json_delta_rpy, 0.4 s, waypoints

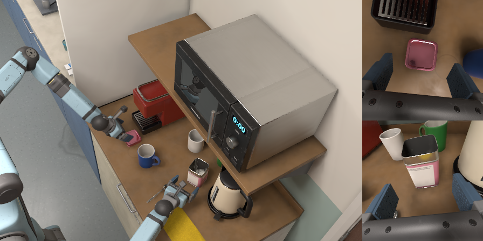R 746 -100 92, 87 41 -28, 43 -90 0, 94. L 644 297 90, 63 0 -77, -1 -100 0, 94. Camera 211 -802 1658, 35 51 -78, 86 -51 5

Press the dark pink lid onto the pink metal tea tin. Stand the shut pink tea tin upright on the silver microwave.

{"right": {"position": {"x": 12.9, "y": 5.3, "z": -5.4}, "rotation": {"roll": 1.1, "pitch": -1.4, "yaw": -0.1}}, "left": {"position": {"x": 9.1, "y": -0.6, "z": -13.7}, "rotation": {"roll": 0.4, "pitch": 0.2, "yaw": -0.3}}}
